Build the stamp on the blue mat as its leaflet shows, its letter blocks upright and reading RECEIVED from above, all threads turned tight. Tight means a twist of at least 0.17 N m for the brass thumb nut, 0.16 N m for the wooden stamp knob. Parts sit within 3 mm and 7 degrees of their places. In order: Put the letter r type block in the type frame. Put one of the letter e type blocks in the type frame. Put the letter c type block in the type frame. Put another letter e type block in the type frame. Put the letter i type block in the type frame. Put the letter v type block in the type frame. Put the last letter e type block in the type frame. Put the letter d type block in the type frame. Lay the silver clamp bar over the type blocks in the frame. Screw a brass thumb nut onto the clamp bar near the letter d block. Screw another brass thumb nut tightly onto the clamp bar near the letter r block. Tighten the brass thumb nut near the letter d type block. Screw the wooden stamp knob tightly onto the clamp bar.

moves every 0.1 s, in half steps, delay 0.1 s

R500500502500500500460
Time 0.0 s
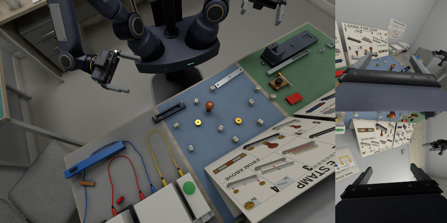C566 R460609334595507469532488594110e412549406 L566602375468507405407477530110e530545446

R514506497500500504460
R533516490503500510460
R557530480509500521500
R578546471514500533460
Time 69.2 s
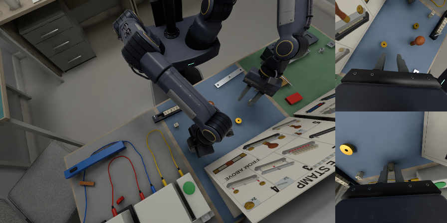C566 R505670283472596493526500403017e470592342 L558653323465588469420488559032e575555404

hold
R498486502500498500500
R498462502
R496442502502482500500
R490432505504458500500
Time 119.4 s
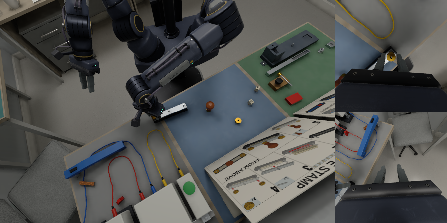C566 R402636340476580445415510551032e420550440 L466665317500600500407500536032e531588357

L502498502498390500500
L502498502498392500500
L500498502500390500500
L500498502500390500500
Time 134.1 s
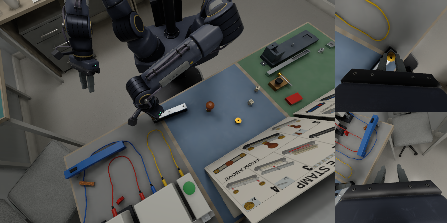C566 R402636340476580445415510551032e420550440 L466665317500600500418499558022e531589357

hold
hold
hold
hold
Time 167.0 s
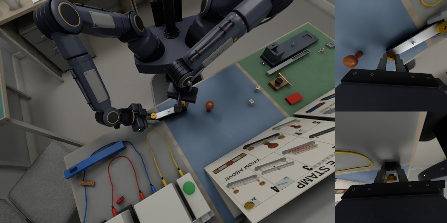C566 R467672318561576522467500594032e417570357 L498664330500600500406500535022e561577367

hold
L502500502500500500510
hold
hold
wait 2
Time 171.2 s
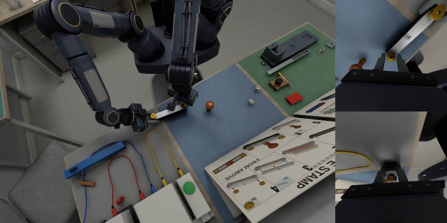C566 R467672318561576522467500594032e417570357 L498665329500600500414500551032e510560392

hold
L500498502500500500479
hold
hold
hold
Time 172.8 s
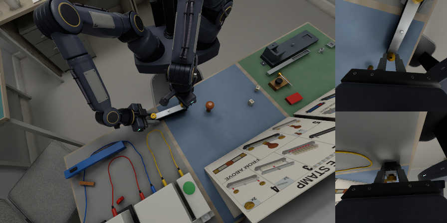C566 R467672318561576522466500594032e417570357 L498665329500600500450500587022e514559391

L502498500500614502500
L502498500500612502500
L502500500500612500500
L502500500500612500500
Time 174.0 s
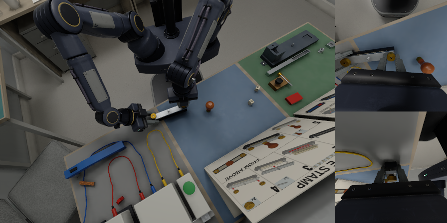C566 R467672318561576521467500594032e416570357 L498665329500600500600500506022e535560381

L500500502500556500500
L500500502500586500500
L500500502500606500500
L500500502500614500500
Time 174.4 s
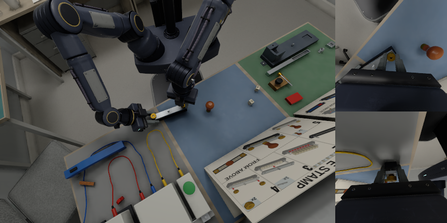C566 R467672318561576521467500594032e416570357 L498665329500600500589500455022e539561379

L500500502500612500500
L498500502500612500500
L498500504500614502500
L500500504500612502500
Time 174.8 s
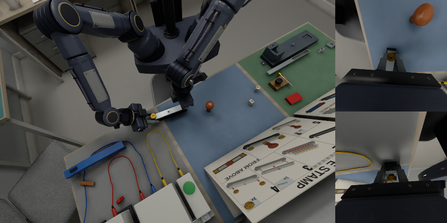C566 R467672318561576521467500594032e416570357 L498665329500600500526500403022e545564376

L500500504500614500500
L500500504500612500500
L500500504500612500500
L500500504500612500500
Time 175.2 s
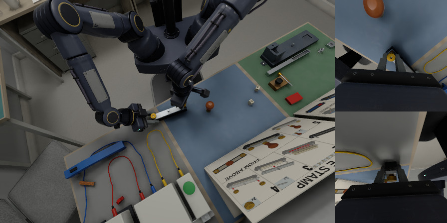C566 R467672318561576521467500594032e417570357 L498665329500600500444500417022e552568372

L500500504502612500500
L502500502502616500500
L502500502500614500500
L502500502500614500500
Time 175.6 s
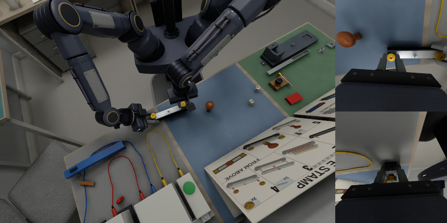C566 R467672318561576522466500594032e417570357 L498665330500600500401500487022e557573369

L502500502500584500500
L502500502500538500500
hold
hold
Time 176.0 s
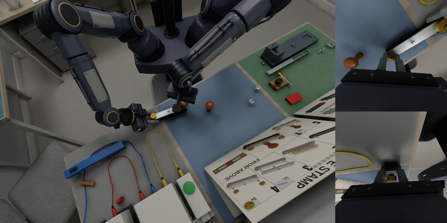C566 R467672318561576522467500594032e417570357 L498665330500600500406500535022e560576367

L502500502500498500510
Le506508496
L502500502500500500500
hold
hold
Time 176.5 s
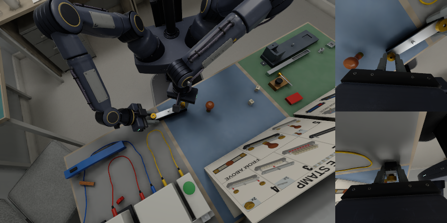C566 R467672318561576522467500594032e417570357 L498665330500600500406500535022e561577367

hold
L500498502500494500500
L500498502500474500500
L500498502500450500500
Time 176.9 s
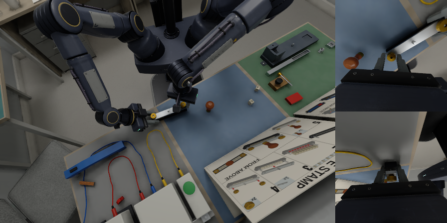C566 R467672318561576522466500594032e417570357 L498665329500600500406500533032e561577367

L500498502500422500500
L500498502498400500500
L500498502498390500500
L500498502500392500500
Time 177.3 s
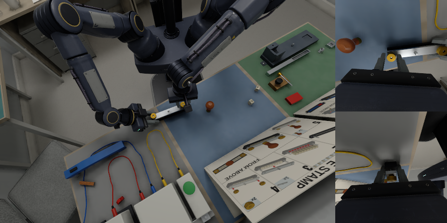C566 R467672318561576522466500594032e417570357 L498665329500600500402500479032e558573369

L502498502500390500500
L502498502500392500500
L500498502500388500500
L500498500500392500500
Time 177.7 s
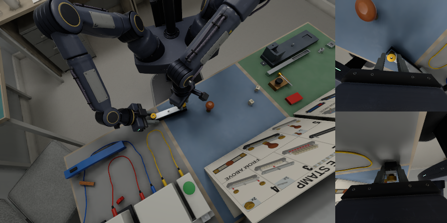C566 R467672318561576522466500594032e417570357 L498665330500600500449500414032e552568372

L500498502498390500500
L502498502500390500500
L500498502500392500500
L500498502500392500500
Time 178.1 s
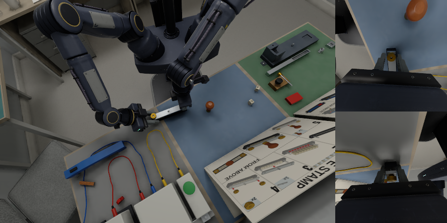C566 R467672318561576522466500594032e417570357 L498665329500600500529500404032e546564376

L500498504500390500500
L502498502500390500500
L502498502500390500500
L500498502500392500500
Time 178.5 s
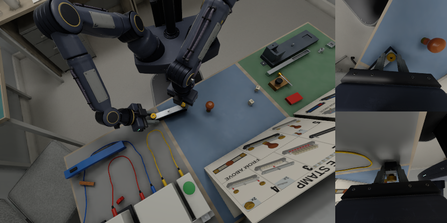C566 R467672318561576522466500594032e417570357 L498665329500600500590500456032e539561379

L500500502500392500500
L500500502500390500500
L502498502500390500500
L502498502500390500500
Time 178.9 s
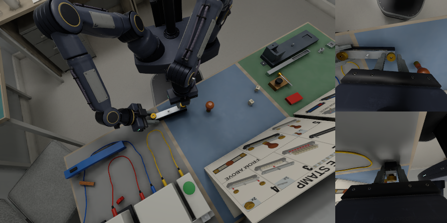C566 R467672318561576522466500594032e417570357 L498665329500600500593500536032e532559383

L500498502500390500500
L500498502500392500500
L502498502500390500500
L502500502500390498500
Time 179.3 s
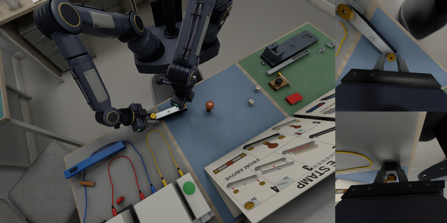C566 R467672318561576522466500594032e417570357 L498665329500600501537500593032e524558386

L500500502500392498500
L500498502498390500500e465504514
L502498502498392500500
L502498502500396500500
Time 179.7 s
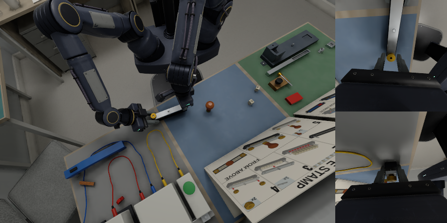C566 R467672318561576522466500594032e417570357 L498665329500600500456500590032e515559390

L500498502500418500500
L500498504500440500500
L502500504500468500500e478508507
L502500502
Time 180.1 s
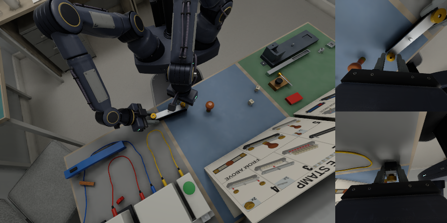C566 R467672318561576522466500594032e417570357 L498664329500600500411500546032e508560393

hold
hold
L500498502500500500479
hold
hold
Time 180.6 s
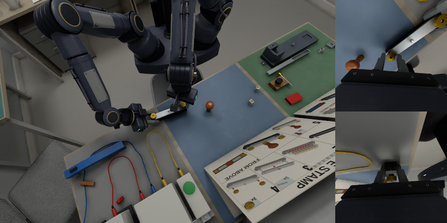C566 R467672318561576522466500594032e417570357 L498665329500600500409500542032e507561393

hold
hold
hold
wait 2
L500498502500506500500
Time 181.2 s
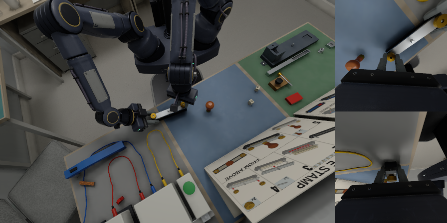C566 R467672318561576522466500594032e417570357 L498665329500600500409500542022e507561393

L500498502500526500500
L502500502500550500500
L502500502500580500500
L502500502500604502500
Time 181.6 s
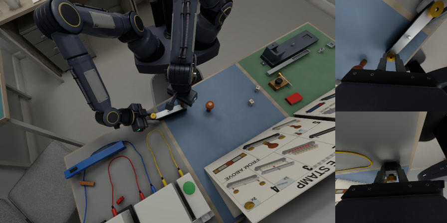C566 R467672318561576522466500594032e417570357 L498665329500600500430500572022e511560392

L502500500500614502500
L502500500500616500500
L502500500500614500500
L502500498500612502500
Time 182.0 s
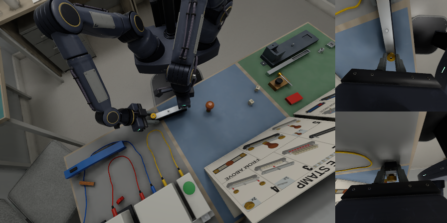C566 R467672318561576522466500594032e417570357 L498665329501600500499500600022e518559389

L502500498500612502500
L502500498500614502500
L502500498500616500500
L500500498500606500500
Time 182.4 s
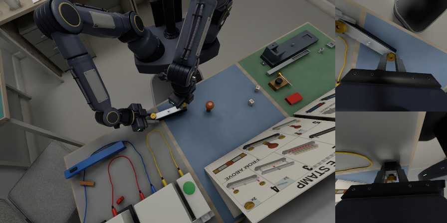C566 R467672318561576522467500594032e417570357 L498665329500600500575500567022e527559385

L500500498498580500500
L500500500498552502500
L500500500500540502500
L500500500500538502500
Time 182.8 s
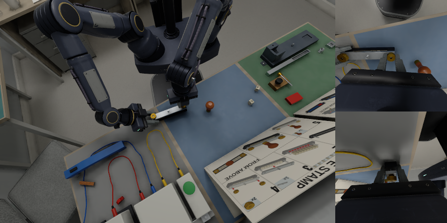C566 R467672318561576521467500594032e416570357 L498665329500600500598500518022e533560382

L498500500500538500500
L498500500498540500500
L498500500498548502500
L498500500500556502500
